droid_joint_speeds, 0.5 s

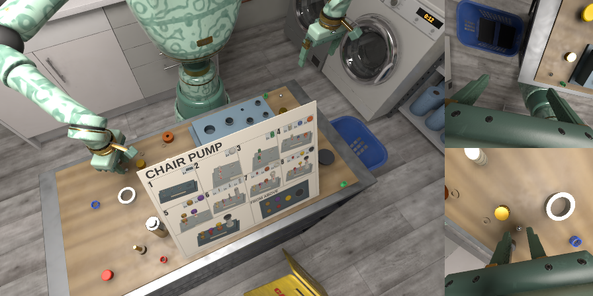R joints 62 67 -82 96 99 -84 -4, 421 -407 54, 0 0 -100, 85 -52 0, 30. L joints 71 67 -79 120 110 -104 85, 380 306 152, 0 0 -100, 0 -100 0, 110. Torso joints 417. Base. Camera 850 -250 729, -45 19 -87, 43 90 -3

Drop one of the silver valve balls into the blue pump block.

[-0.07, -0.05, -0.01, -0.08, -0.07, 0.09, -0.05, 0.73, 0.00, 0.00, 0.00, 0.00, 0.00, 0.00, 0.00, 0.00, 0.000, 0.000, 0.000, 0.000]
